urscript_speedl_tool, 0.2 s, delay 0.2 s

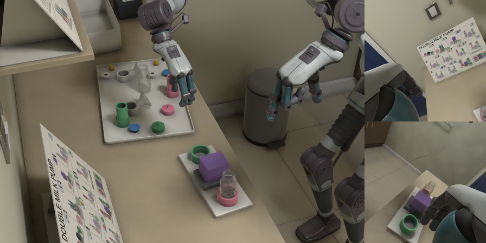R -20 1024 1381, 1 100 -3, 42 -3 -91, 60, tips 21 18 153, 34 98 155, 9 99 155. L 249 800 1023, 0 100 0, 87 0 50, 83, tips 22 14 152, 22 -126 154, 8 -54 93. Base. Camera 1213, -1 64 77, 100 1 0

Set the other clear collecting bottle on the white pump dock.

speedl(in_tool([-0.024, -0.233, -0.015, 0.00, -0.01, 0.39]), a=5) # right
rq_move(125) # right
set_thumb([0.000, 0.000, 0.000]) # right
set_index([0.000, 0.000, 0.000]) # right
set_middle([0.000, 0.000, 0.000]) # right
speedl(in_tool([0.000, 0.000, 0.000, 0.00, 0.00, 0.00]), a=5) # left
rq_move(76) # left
set_thumb([0.000, 0.000, 0.000]) # left
set_index([0.000, 0.000, 0.000]) # left
set_middle([0.000, 0.000, 0.000]) # left
set_base([0.000, 0.000, 0.00])
